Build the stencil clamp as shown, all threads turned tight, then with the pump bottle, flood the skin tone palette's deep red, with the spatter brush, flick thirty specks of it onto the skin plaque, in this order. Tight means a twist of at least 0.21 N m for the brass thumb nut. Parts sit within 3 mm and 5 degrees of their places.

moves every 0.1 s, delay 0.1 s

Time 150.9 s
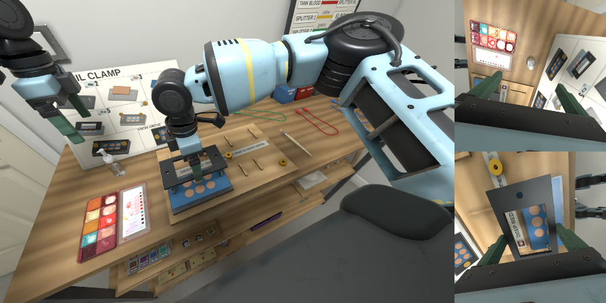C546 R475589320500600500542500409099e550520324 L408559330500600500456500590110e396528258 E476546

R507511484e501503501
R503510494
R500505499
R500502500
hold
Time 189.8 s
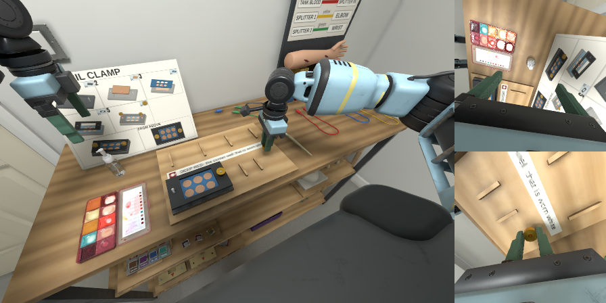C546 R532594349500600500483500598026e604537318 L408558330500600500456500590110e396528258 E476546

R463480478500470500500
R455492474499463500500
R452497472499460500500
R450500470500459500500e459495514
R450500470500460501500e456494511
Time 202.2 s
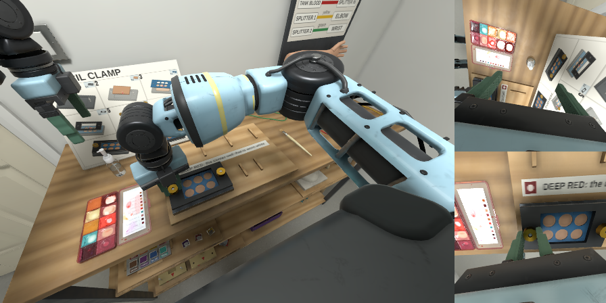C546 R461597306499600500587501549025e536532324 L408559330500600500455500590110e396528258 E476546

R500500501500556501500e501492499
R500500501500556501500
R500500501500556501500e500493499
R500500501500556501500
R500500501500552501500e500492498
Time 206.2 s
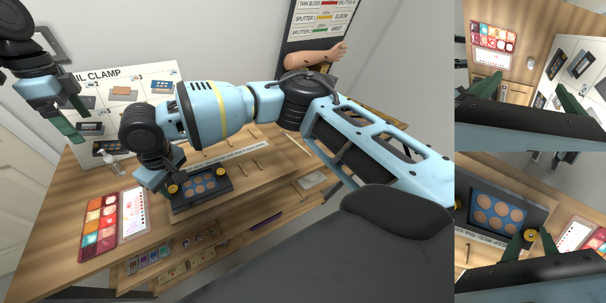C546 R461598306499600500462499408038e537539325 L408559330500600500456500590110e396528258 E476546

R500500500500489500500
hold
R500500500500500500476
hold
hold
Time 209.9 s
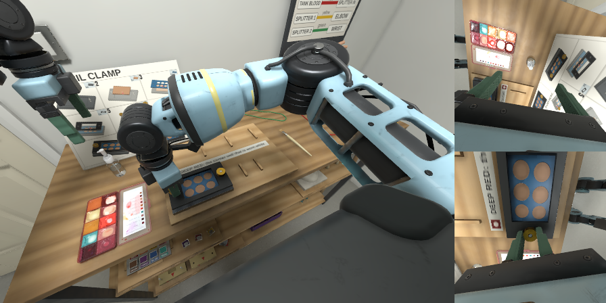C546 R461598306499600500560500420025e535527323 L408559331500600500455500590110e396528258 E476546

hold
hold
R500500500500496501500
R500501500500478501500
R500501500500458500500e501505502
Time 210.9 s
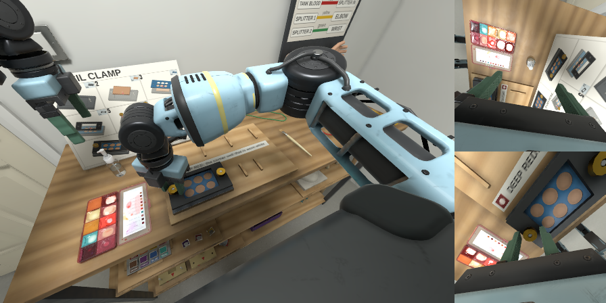C546 R461598306499600500600501491038e536530323 L408559330500600500455500590110e396528258 E476546

R500500500500448500500
R500500500500448500500e501504501
R500500500500448500500
R500500500501448499500
R500501500501449499500e499503500
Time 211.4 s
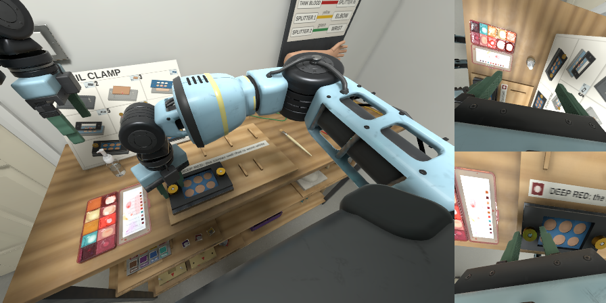C546 R461598306498600500562501578038e537533324 L408559330500600500455500590110e396528258 E476546

R500500500500449500500
R500500500500448500500
R500501500500448500500e499502500
R500500500500448500500
R500499500501448500500
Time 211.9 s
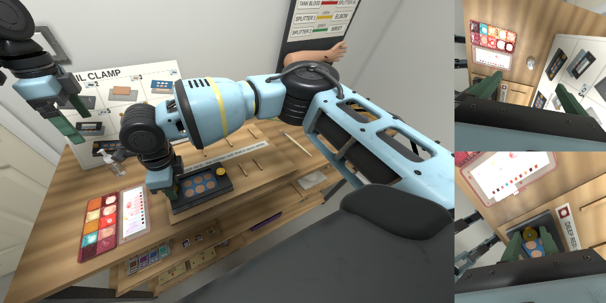C546 R461598306499600499470500595038e537535324 L408559330500600500455500590110e396528258 E476546

R500500500501448500500
R500500500500448500500e499502500
R500500501500448500500
R500500500500448500500
R500501500500448500500e499502500
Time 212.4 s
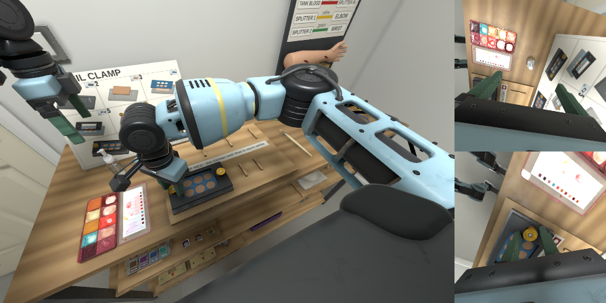C546 R461598306498600499404499528038e537537325 L408559330500600500455500590110e396528258 E476546

R500500500501448500500
R500500500501448500500
R500500500500448500500
R500500500500449500500e500501500
R500500500500448500500
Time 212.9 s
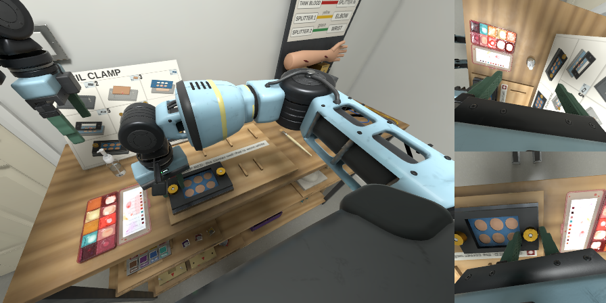C546 R461598306499600500423499436038e537539325 L408559330500600500455500590110e396528258 E476546

R500500500500451500500
R500501500500470500500
hold
hold
R500500500500500500476
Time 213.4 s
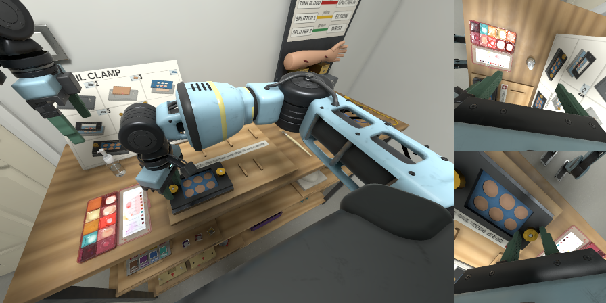C546 R461598306499600499479499402038e537540325 L408559330500600500456500590110e396528258 E476546

hold
hold
hold
hold
hold
R501500500500522500500e501495500
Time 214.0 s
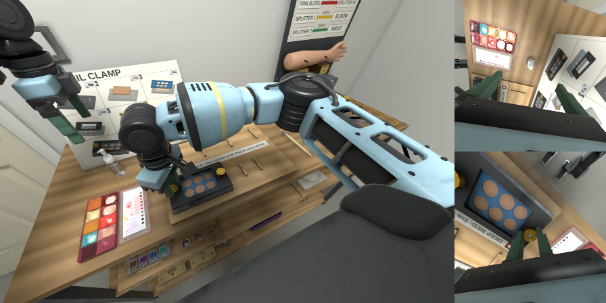C546 R461598306499600499479499402025e537540325 L408559330500600500455500590110e396528258 E476546

R500500500500545500500
R500500500500553500500
R500500500500553500500e501497500
R500500500500553500500
R501500500500553500500e501496500
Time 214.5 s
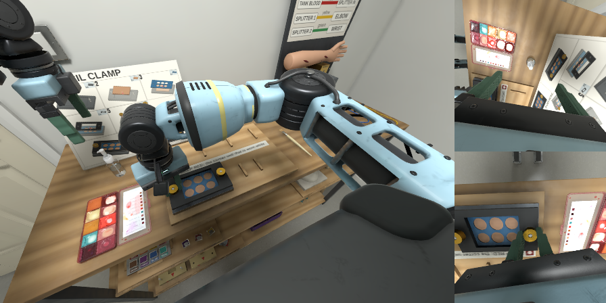C546 R461598306499600500414499449025e537538325 L408559330500600500455500590110e396528258 E476546

R501500500500553500500
R501500500500553500500
R500500500500553500500e501497500
R500500500500553500500
R500500500500553500500e502495500
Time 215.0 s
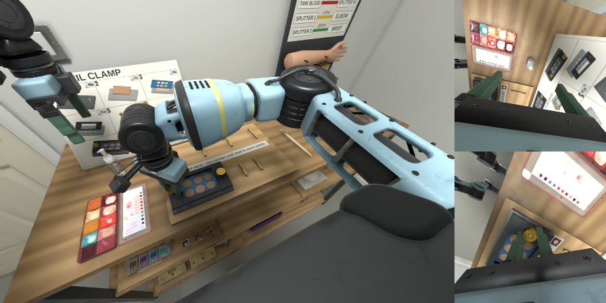C546 R461598306499600500411499545025e537537325 L408559330500600500455500590110e396528258 E476546

R501500500500553501500
R501500500500553501500e502495500
R501500500500549500500
R501500500500530500500
R501500500500511500500
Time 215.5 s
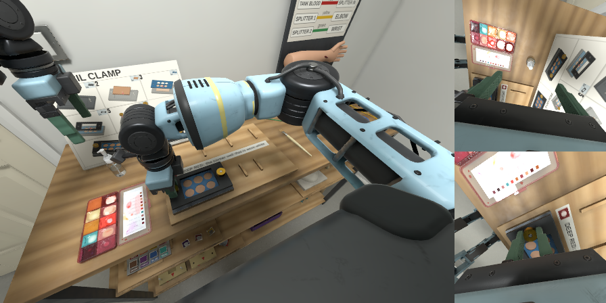C546 R461598306499600500483500599025e537535324 L408559330500600500456500590110e396528258 E476546

hold
hold
R501500500499523500500e501497500
R501500500499542500500
R501500500500531500500
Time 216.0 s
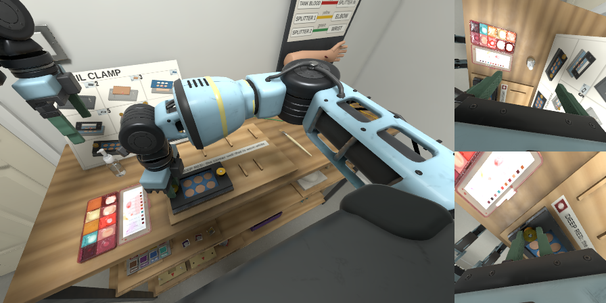C546 R461598306499600500511500599025e537534324 L408559330500600500455500590110e396528258 E476546

hold
hold
R501500500500500500500
hold
R501500500499504500500
R501501500499523500500e501498500
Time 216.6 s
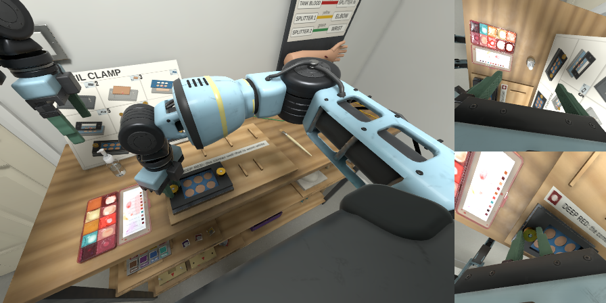C546 R461598306499600500530500596025e537534324 L408559330500600500455500590110e396528258 E476546

R501501500499540500500
R501501500500530500500
hold
hold
hold
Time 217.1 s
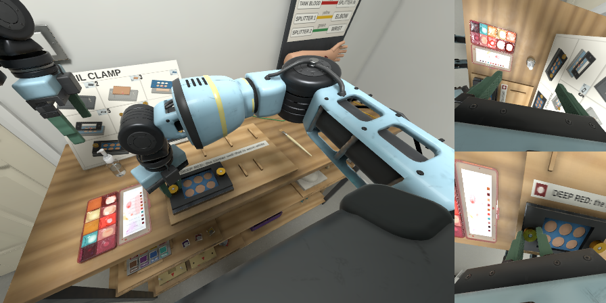C546 R461598306499600500564500576025e536533324 L408559330500600500456500590110e396528258 E476546

R500501500499520500500e501498500
R500501500499536501500
R500501500500527501500
hold
hold
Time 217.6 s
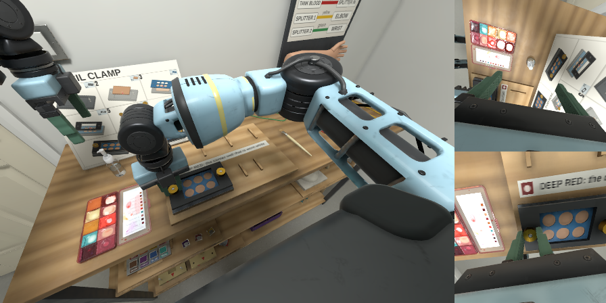C546 R461598306499600500586501551025e536532324 L408559330500600500455500590110e396528258 E476546

hold
R500501500499502500515
hold
hold
hold
R500497500
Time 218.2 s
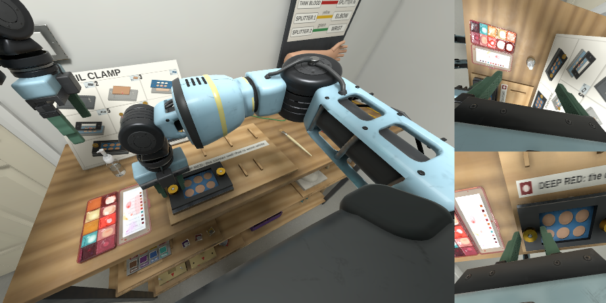C546 R461599306499600500587501550040e536533324 L408559330500600500455500590110e396528258 E476546

R500491500
R504486502501497500500
R509486504501491500500e512490502
R515490507500481500500e517494504
R519495509500469500500e520498505
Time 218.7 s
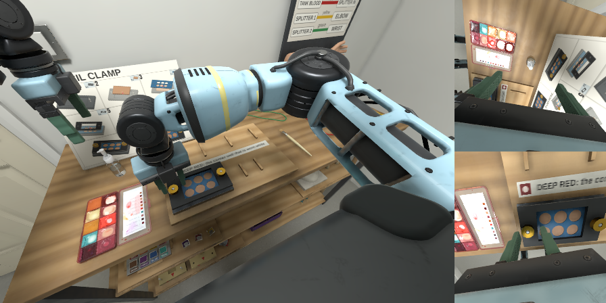C546 R462594306499600501585501553040e539530324 L408559330500600500456500590110e396528258 E476546

R521499510500461500500
R522500510500458499500
R522501510500457499500
R521500510500457500500e523504504
R521500510500457500500e523503503
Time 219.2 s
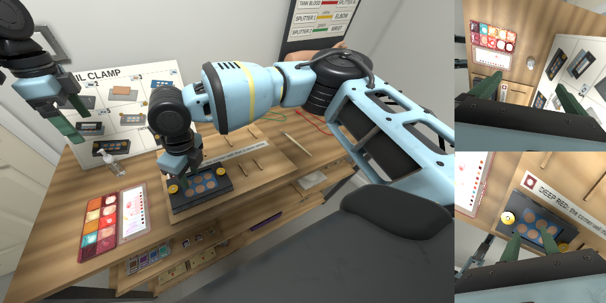C546 R474592312499600500528500596040e551531327 L408559330500600500455500590110e396528258 E476546

R522500510500457499500e522502502
R522500510500457499500e521502501
R521500509500457500500
R521501510500459500500
R522502510501463499500
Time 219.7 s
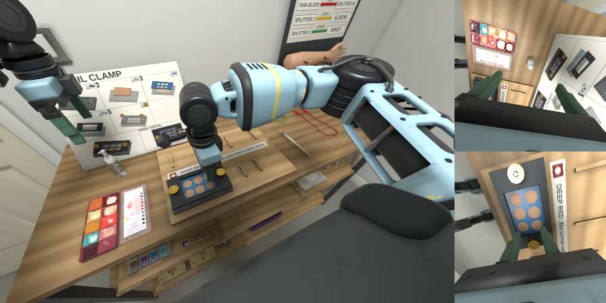C546 R485594318498600500450500586040e563534329 L408560331500600500455500590110e396529258 E476546

R518504509501472500500
R513511505500484500500
R507514503500493500500
R502512501
R500508500500500499474
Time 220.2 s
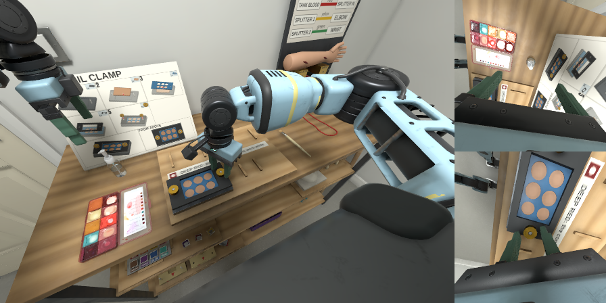C546 R494597322499600500418499558040e572538328 L408560331500600500455500590110e396529258 E476546

R500504500
hold
hold
hold
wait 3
R500500500500519500500
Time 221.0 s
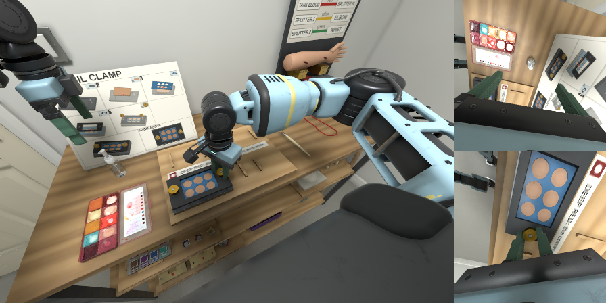C546 R494600322499600500418500557025e571539329 L408560331500600500455500590110e396529258 E476546

R500500500500538501500
R500500500500545501500e502499500
R500500501500545500500
R500500501500545500500
R500500501500546500500e500499500
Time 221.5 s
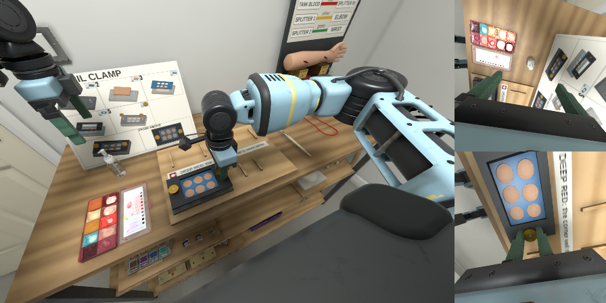C546 R494599322499600500466500594025e571539328 L408560331500600500455500590110e396529258 E476546

R500500501500546500500
R500500501501542500500
R500500501501526500500e501498500
R500500501501510500500
hold
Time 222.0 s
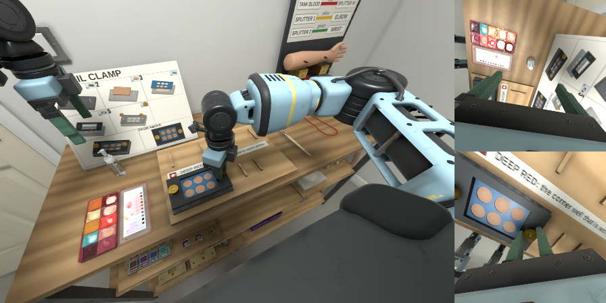C546 R494599321499600500537501593025e571538328 L408560331500600500455500590110e396529258 E476546

hold
R500501501501523500500
R500501501501542500500e501499500
R500501501501532500500
hold
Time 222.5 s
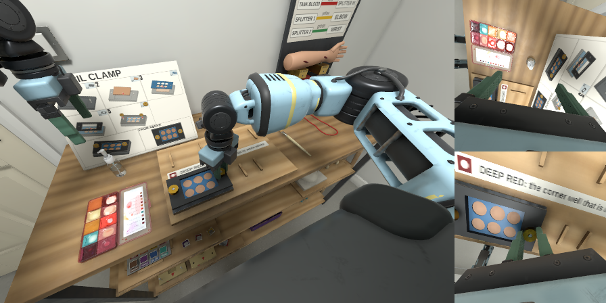C546 R494599321499600500559501581025e571538328 L408559331500600500455500590110e396529258 E476546

hold
hold
R500501501500517500500
R500502501500531500500e501499500
R500502501501524500500
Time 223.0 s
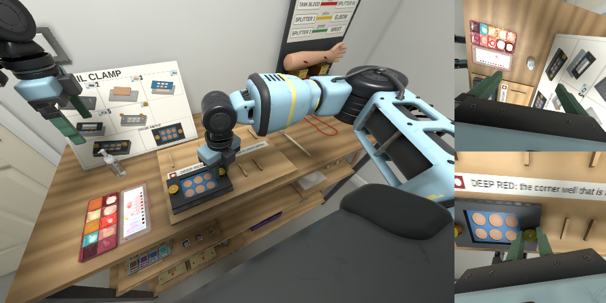C546 R494599321499600500578501562025e571538328 L408560331500600500456500590110e396529258 E476546

hold
R500502501500503500500
hold
R500502501500502500515 L500501500500500500476
L500507501
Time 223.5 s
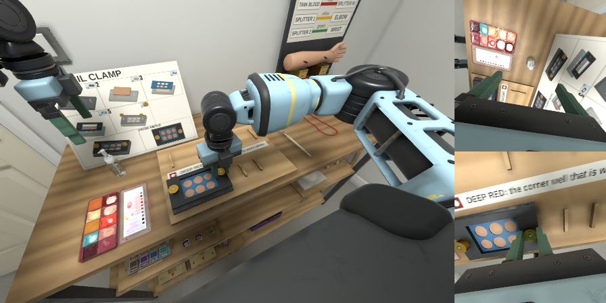C546 R494599322499600500589501546025e571538329 L408560331500600500455500590110e396529259 E476546

R500500500 L500516501499499500460
R500493500 L500527500499498501467
R501485501 L500537501500498501474
R507477504 L500542501500498500500
R515474508501500501500 L500543500e494520497
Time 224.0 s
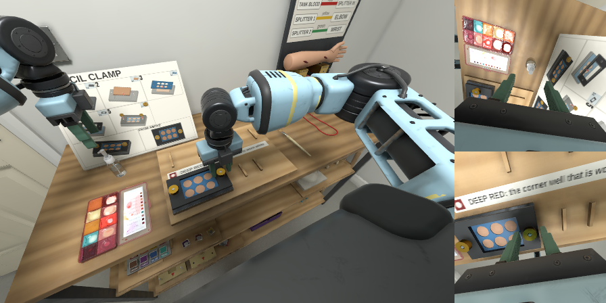C546 R494597322499600501590501544040e572537328 L408571331499600499454500589056e394535258 E476546

R528480517505500503497 L500543500500499500500e495518496
R540489524508500504500 L500541500
R546495528510500504500 L501535500
R548498530512500505500e555505479 L500528499
R549500531512500506500e556505473 L499519499
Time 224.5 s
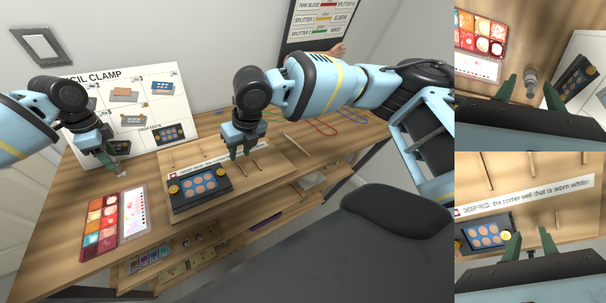C546 R508589331494599509590501544037e592535323 L408592331500600499452501588056e392546257 E476546

R549500530512500505500 L500513500501500500466
R549499531512500505497
R549500530512500505500 L500503500
R549499530512500506500
R548499530513500506500
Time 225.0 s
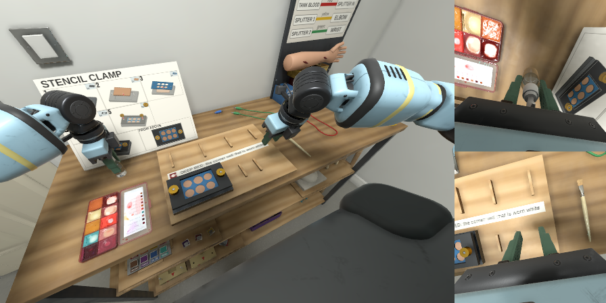C546 R537588349483593533590501545034e620540306 L408600331500600500452500588034e391549256 E476546

R548499530513500505500
R547501530512500505500
R543509527512500506497
R535519522512500506497
R523526514511500505500
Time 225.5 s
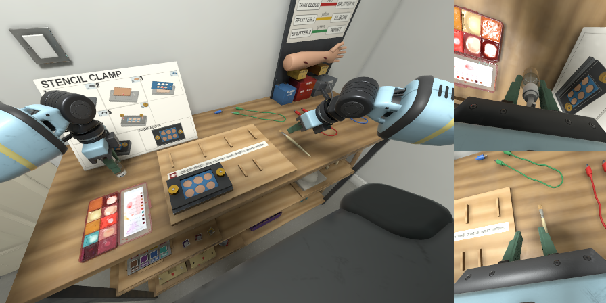C546 R560588364474581552589500545034e636544285 L408600331500600500452500588034e391549256 E476546

R512527508509500503500
R504522504505500502500
R501514502
R500507500
hold
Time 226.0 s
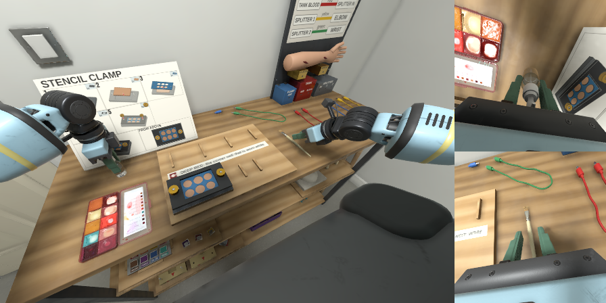C546 R569601370468571563589500545031e638546280 L408600331500600500452500588034e392549256 E476546

hold
hold
L500494499
L500490497500499500500
L499490496500494500500
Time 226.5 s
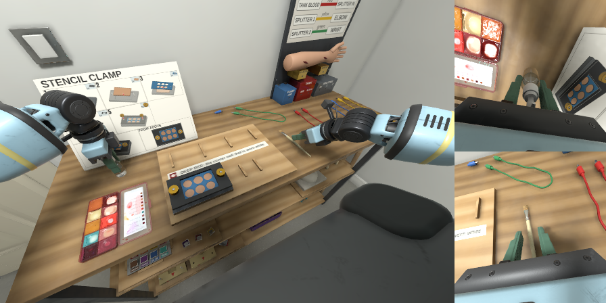C546 R569601370468571563589500545031e638546280 L408599331500600500452500588034e391549256 E476546

L499494494499487500500
L500496493500477500500
L500497492500468501500
L499498492500463501500e493497492
L499499492500463500500
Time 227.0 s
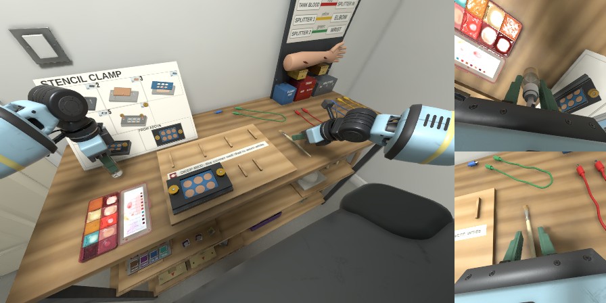C546 R569601370468571563589500545031e638546280 L408596328499600500426500567034e389548254 E476546

L499499492501463500500
L499500492501463500500
L500501492500463500500
L500501491500463500500
L500501492500465500500e494500493
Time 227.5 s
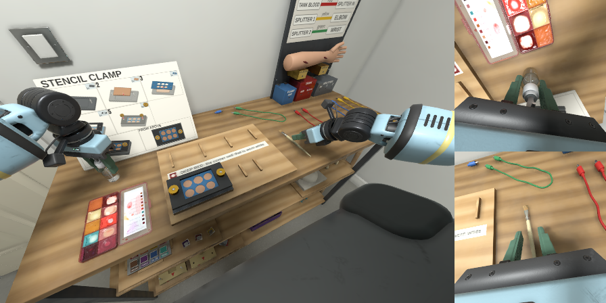C546 R569601370468571563589500545031e638546280 L407595324500600500400500503034e385549250 E476546

L499502492500470500500
L499505493500481500500
L499507493500491500500
L500508495
L500508498500499500510
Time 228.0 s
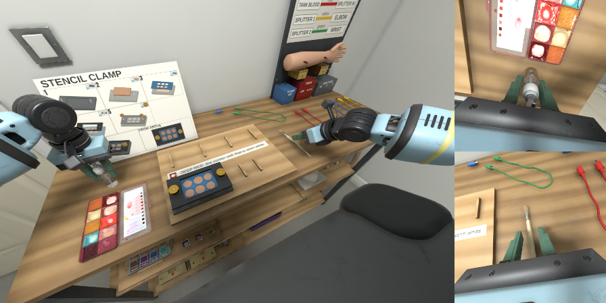C546 R569601370468571563589500545031e638546280 L407597320500600500408500460034e382550247 E476546

L500506500500500501507
hold
L501500500500500500500
hold
L500501500
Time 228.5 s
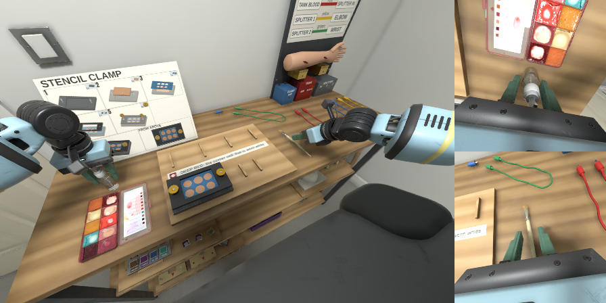C546 R569601370468571563589500545031e638546280 L407600319500600500409500458041e382551246 E476546

L500503500
L500504500
L500503500
hold
hold
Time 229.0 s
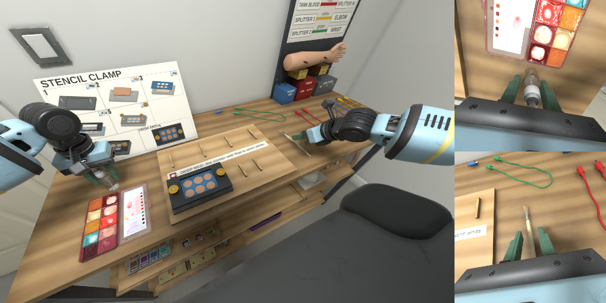C546 R569601370468571563589500545031e638546280 L407601319500600500409500458041e382552246 E476546

L500502500
L500503500
L500504500
L500505500
L500506500
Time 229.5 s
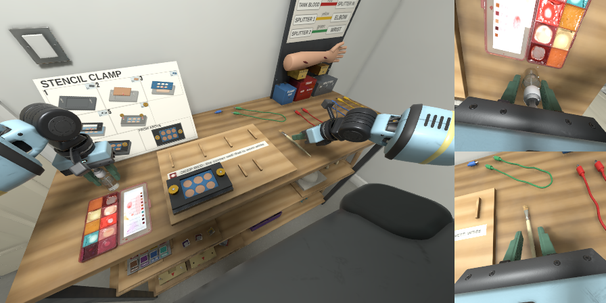C546 R569601370468571563589500545031e638546280 L407601319500600500409500458041e382552246 E476546

L500506500
L500506499
R500500501 L500507499
L499507499
L499507500
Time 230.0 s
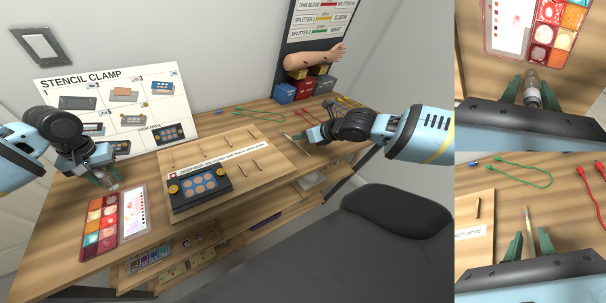C546 R569601370468571563589500545031e638546280 L407603319500600500409500458041e382553246 E476546

L500508500
L500509499
hold
L499509499
hold
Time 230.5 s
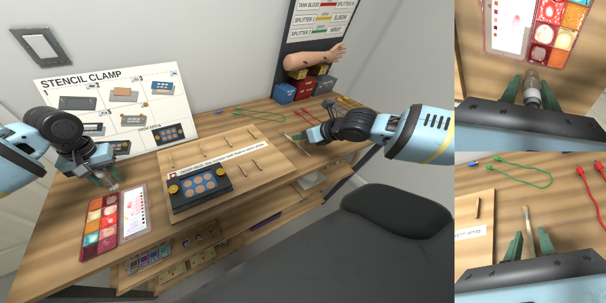C546 R569601370468571563589500545031e638546281 L407603319500600501409500458041e382553246 E476546

hold
L500504499
L500498499
L499495500
L499495500
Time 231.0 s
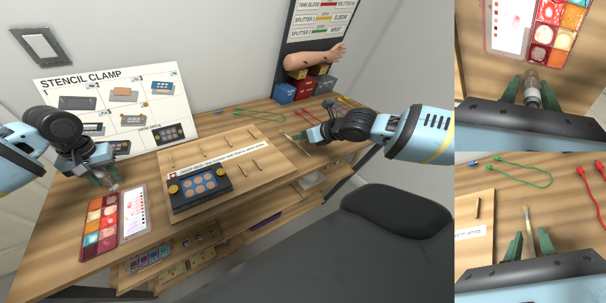C546 R569601370468571563589500545031e638546280 L407602319500600500409500458041e382553246 E476546

L500499500
L500502500
L500503500
L500504500
L500505500
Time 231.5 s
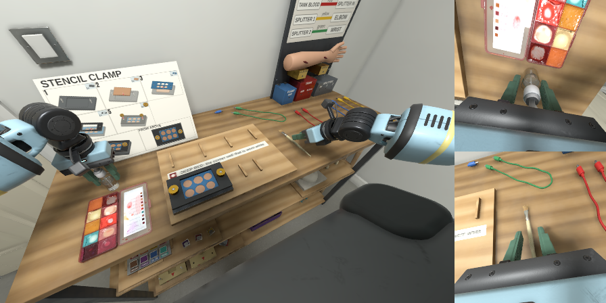C546 R569601370468571563589500545031e638546280 L407601319500600500409500458041e382553246 E476546

L500505500
L500506499
L500506499
L500506499
L500506500
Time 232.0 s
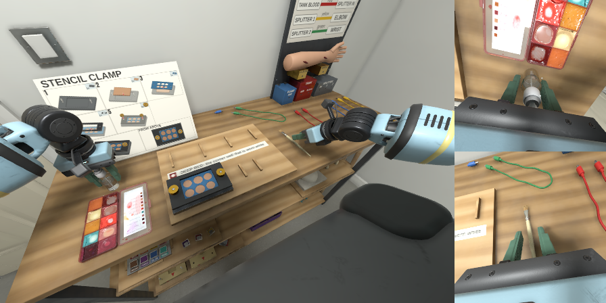C546 R569601370468571563589500545031e638546280 L407602319500600500409500458041e382553246 E476546

L500503500
L499499500
L499496500
R500500500 L500496499e499494500
hold
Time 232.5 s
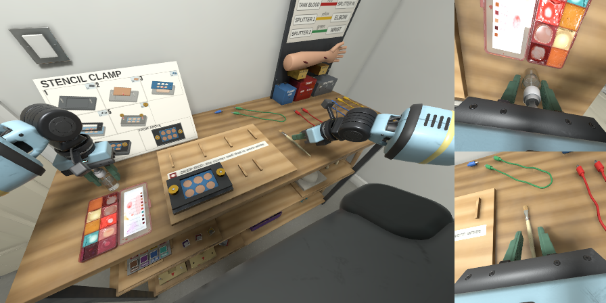C546 R569601370468571563589500545031e638546280 L407601319500600500409500458041e382553246 E476546

L500502500
L499503500
L500504500
L500504500
L500505500
